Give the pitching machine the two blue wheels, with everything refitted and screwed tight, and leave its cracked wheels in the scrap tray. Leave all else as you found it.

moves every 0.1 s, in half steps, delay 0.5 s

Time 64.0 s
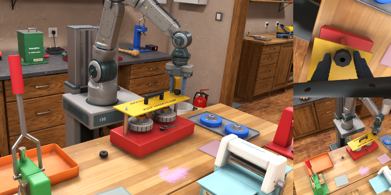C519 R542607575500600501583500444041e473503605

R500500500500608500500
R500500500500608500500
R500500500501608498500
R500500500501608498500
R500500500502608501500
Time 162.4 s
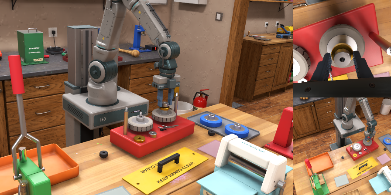C519 R529617561500600500588500548041e475504605

R500500500500612500500
R500500500500610500500e510500509
R500500500502610501500
R499500502502610499500
R498500499501610498500
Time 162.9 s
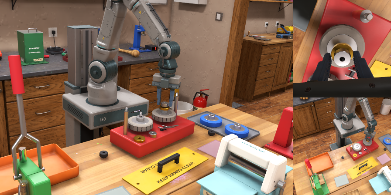C519 R529616561501600500588499452041e475504606

R498500499500610500500
R500500500500612500500
R502500501500612500500
R500500500501610498500
R500500500501610498500
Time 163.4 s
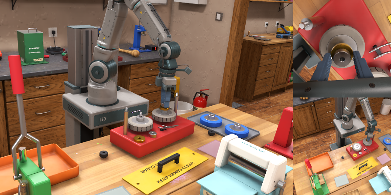C519 R529617561500600500503500400041e477504608

R500500500502610499500
R500500500502610499500
R498500499500610500500
R500500500500612500500e509502513
R500500500500612500500
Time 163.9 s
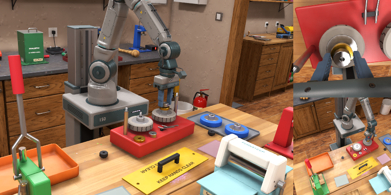C519 R529617561500600500415500447041e478504609

R500500500501610498500
R498500499501610498500
R500498500500610500500
R502500501500610500500
R500500500501606498500
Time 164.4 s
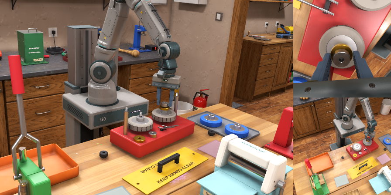C519 R529617561500600500412500547041e480505611

R498500499501584498500
R500500500500556500500
R500500500500528500500
R500500500500510500500
hold
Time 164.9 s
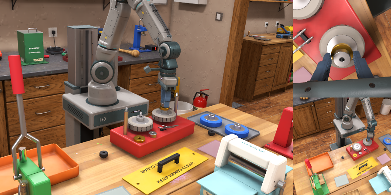C519 R529617561500600500496500600041e481505613

R500500500500500500460
hold
hold
hold
R500500500500492500500
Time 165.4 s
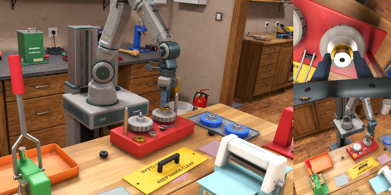C519 R529617561500600500532500595041e482505614

R500500500500452500500
R500500500500412500500
R500500500499394502500
R500500500499390502500
R500500500499388502500
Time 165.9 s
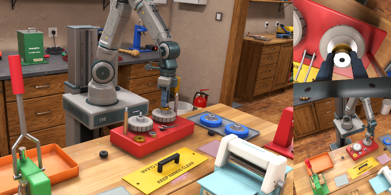C519 R529617561500600500530500595030e482505613

R500500500499388502500
R500500500498390499500
R500500500498390499500
R499500502498388501500
R499500502498388501500e498498499
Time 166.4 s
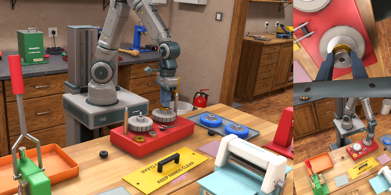C519 R529616561500600500440500580030e480505611

R498500501499390502500
R498500501499390502500
R498500501499388502500
R498500501498388501500
R498500501498390501500
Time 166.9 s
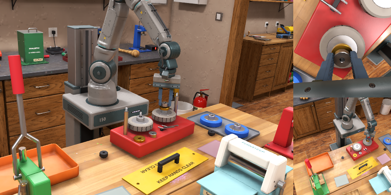C519 R529616561500600500401500488030e478504609

R498500501498390501500
R498500499498390501500
R498500499498390501500
R498500499498388501500
R498500499498388501500
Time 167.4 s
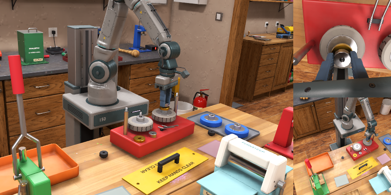C519 R529616561501600500460501408030e477504608

R498500499498390501500
R498500499496390501500
R498500499496388499500
R498500499498388499500
R498500499498390499500e499500504
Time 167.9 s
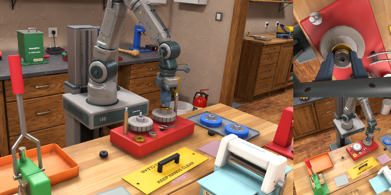C519 R529616561500600501559501419030e476504606

R498500499498394499500
R499500498498416499500
R499500498498444499500
R499500498498472499500
hold
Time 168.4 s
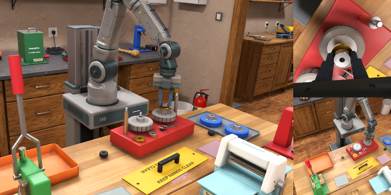C519 R529616561500600501599500511030e475504605

hold
R499500498500500500511
hold
R500500500
hold
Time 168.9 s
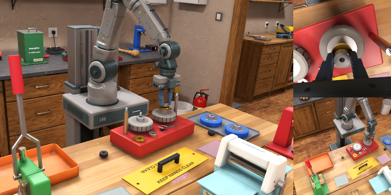C519 R529616561500600500584500554030e475504605

R500500500498508499500
R500500500500548500500
R500498500500588500500
R500500500500606500500
R500500500501610498500
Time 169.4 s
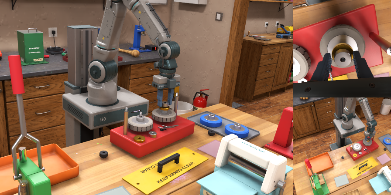C519 R529616561500600500584500554041e475504605

R500500500501612498500
R500500500500612500500
R500500500502610501500
R501500498502610499500
R500500500500610500500
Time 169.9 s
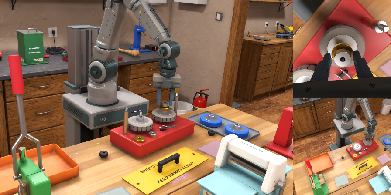C519 R529616561500600500598500482041e475504606

R500500500500612500500
R500500500500612500500
R498500499501610498500
R500500500501610498500e508500510
R500498500501610498500
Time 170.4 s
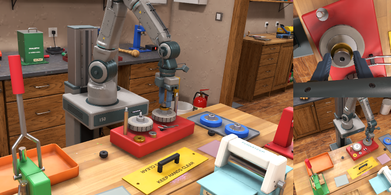C519 R529616561500600500534500406041e476504607

R502500501502610501500
R500500500502612501500
R500500500501612498500
R500500500501610498500
R498500499500610500500
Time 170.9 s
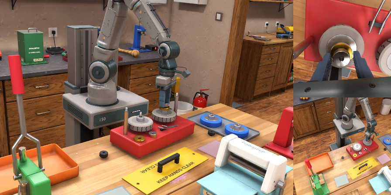C519 R529616561500600500435500424041e478504609

R500500500500610500500
R500500500501610498500
R500500500501610498500
R500500500500612500500
R500500500500612500500e511502513
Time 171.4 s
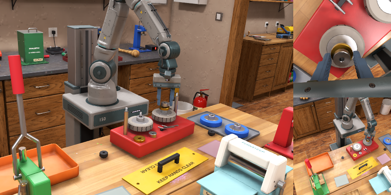C519 R529616561500600500402500518041e479504610

R500500500501610498500
R499500502501606498500
R498500499500584500500
R500500500500556500500
R500500500500528500500
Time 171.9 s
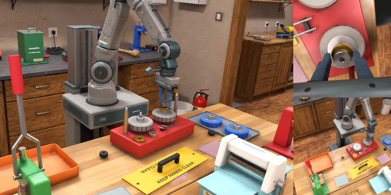C519 R529616561500600500466500594041e481504612

hold
hold
R500500500500500500460
hold
hold
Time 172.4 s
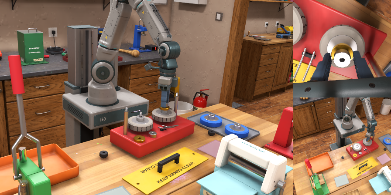C519 R529616561500600500532500595041e482505614

hold
R500498500500492500500
R500498500500456500500
R500498500500416500500
R500498500500398500500
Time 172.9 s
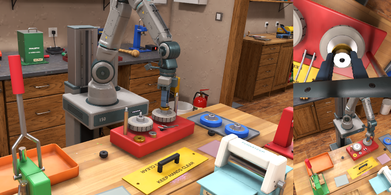C519 R529616561500600500532500595030e482505614

R500498500500396500500
R500498500500394500500
R500498500499394502500
R500498500498396501500
R499498502500396500500
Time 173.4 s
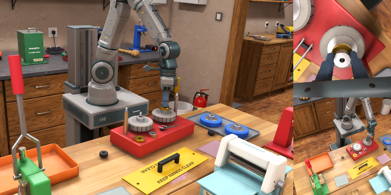C519 R529616561500600500480500598030e481504612

R499498502500394500500
R499496502500394500500
R499496502499394502500
R498496501499394502500
R498496501499396502500
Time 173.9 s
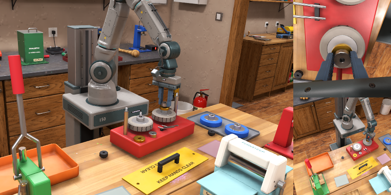C519 R529616561500600500407500538030e479504610

R498496501499396502500
R498496501499394502500
R498496501498394501500
R498496501498396501500e497500503
R496496501498396501500
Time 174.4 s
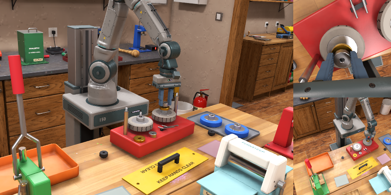C519 R529616561500600500418500443030e477504608

R496496501498394501500
R496496499498394501500
R496494499498394501500
R498498499499400502500
R498500499499420502500
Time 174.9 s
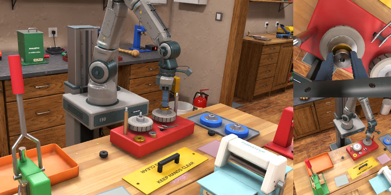C519 R529616561501600500503500400030e477504607

R498500499500444500500
R498498499500472500500
R498498499500492500500
hold
hold
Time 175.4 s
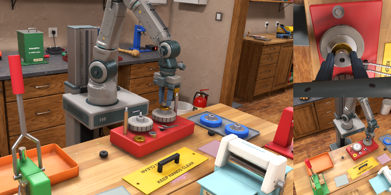C519 R529616561500600500581500442030e475504606

R501484496500508500500
R504468493500516500500
R511470489500526500500
R519482483500532500500
R524492480500534500500
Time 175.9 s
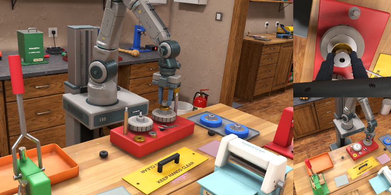C519 R529615561500600500588500453030e475504606

R525496478500536500500
R525498478500536500500
R527500478500536500500
R524506480500536500500
R522512481501536498500e535510493
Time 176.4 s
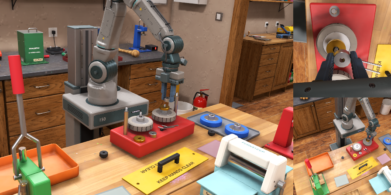C519 R533610557500600500574500433030e476504606

R519518483501534498500
R516524486500534500500
R511528489500536500500
R510528492500536500500
R508530494500536500500
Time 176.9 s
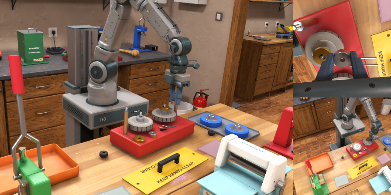C519 R539611552500600500547500412030e485507603

R505532495500536500500
R503532497500536500500
R503532497501534498500
R502532499501534498500
R501532498500536500500
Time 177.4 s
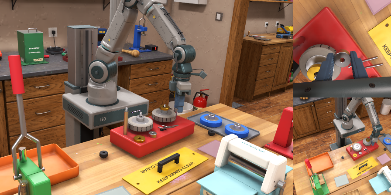C519 R543618549500600500515500401030e493510601

R500528500500532500500
R500526500500526500500
R500524500500516500500
R500522500500506500516
R498514499500502500500
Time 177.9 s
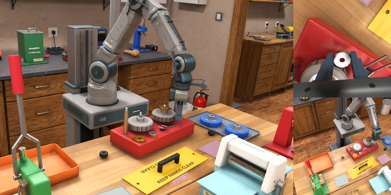C519 R544628548500600500481500402030e499513599

hold
R500500500
hold
hold
R499470502500500500514
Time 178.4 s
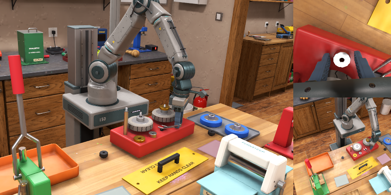C519 R544634548500600500468500405046e503515598

R497438503
R485416510
R471412523
R453426541
R442450552
R447480548
R462502533
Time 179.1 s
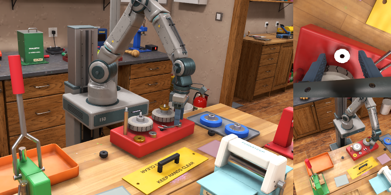C519 R543625549500600500468500405060e496511602

R481510517
hold
hold
hold
R500520500
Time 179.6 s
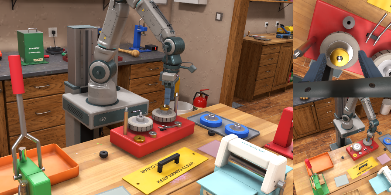C519 R531611560501600500468500405060e476504609

R500538500
R500540500
R500528500
R498514499498500499500
hold
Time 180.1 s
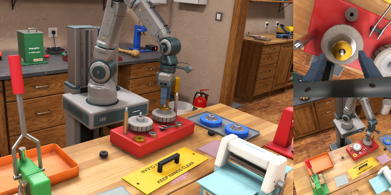C519 R529614561500600500468500405060e477504609

R500500500
R500500500500500500460
R500500500500500500460
R500500500500500500460
R500500500500500500490
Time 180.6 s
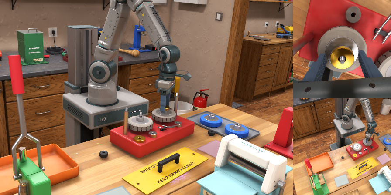C519 R529620561500600500468500405060e481505608

R500498500500500500490
R500488500500500500490
R500476500
R498472499
R498474499
R500482500
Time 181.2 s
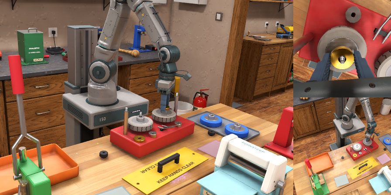C519 R529620561500600500468500405043e481505608

hold
hold
hold
R510472501
R523446500
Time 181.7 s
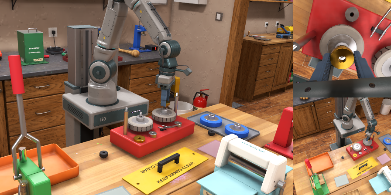C519 R529614561500600500468500405043e476504609

R554450500
R583474500e558514501
R593516501e584524496
R582552502
R554580498
R532594498501500498500
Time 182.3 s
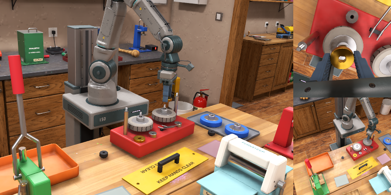C519 R533607561500600499468500405043e476503610

R513590499
R502578499
R498556499
R498534501500500500515
R498516501
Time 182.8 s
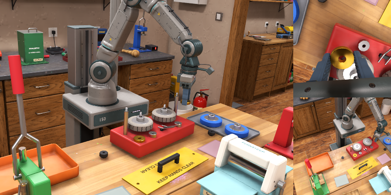C519 R553618561499600500468499405043e498511607

R498504499
hold
hold
hold
R500470500500500500492
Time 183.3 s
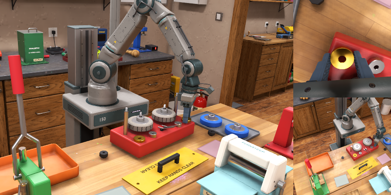C519 R554634561500600500468500405057e505516604

R498436499
R492408500
R482398499
R461404500
R436422499
R413458499
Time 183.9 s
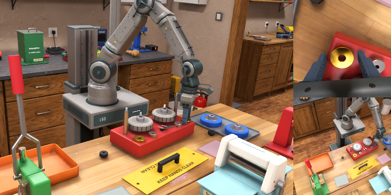C519 R554629561500600500468500405050e501513605

R405496499
R426526498
R457540498
R484530500
hold
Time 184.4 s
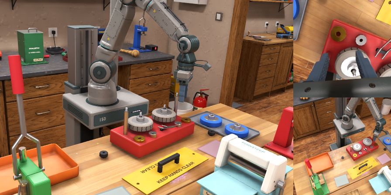C519 R543606561501600500468500405050e480504609

hold
hold
R500530500
R499558502
R499560502e543512495
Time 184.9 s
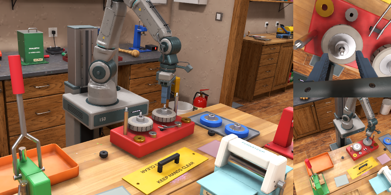C519 R529612561500600500468500405050e475503609

R500542500
R499522502498500499500
hold
hold
R500500500500500500460
